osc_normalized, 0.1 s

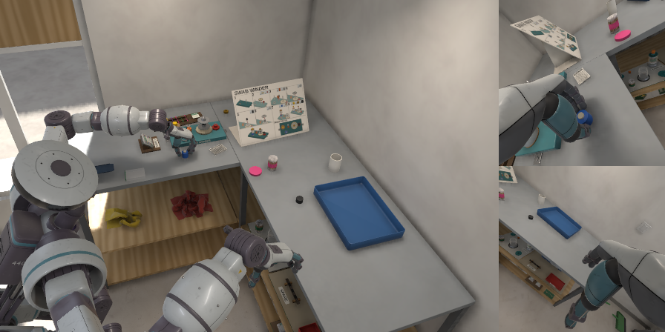R 661 -496 314, 0 0 -100, 100 0 0, 119, tips 21 -14 152, 30 130 154, 6 130 155. L 752 498 33, 0 0 -100, -100 -6 0, 37, tips 22 -29 154, 33 -87 155, 9 -87 154. Base. Camera 212 -1084 1387, 38 65 -66, 88 -48 4

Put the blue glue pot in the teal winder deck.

[0.000, 0.000, 0.000, 0.000, 0.000, 0.000, -1.00, 0.000, 0.000, 0.000, 0.000, 0.000, 0.000, 0.000, 0.000, 0.000, 0.000, 0.000, 0.000, 0.000, 0.000, 0.000, 0.40, 0.000, -0.017, -0.001, 0.000, 0.013, 0.000, -0.003, 0.008, 0.000, 0.000, 0.000, 0.000]
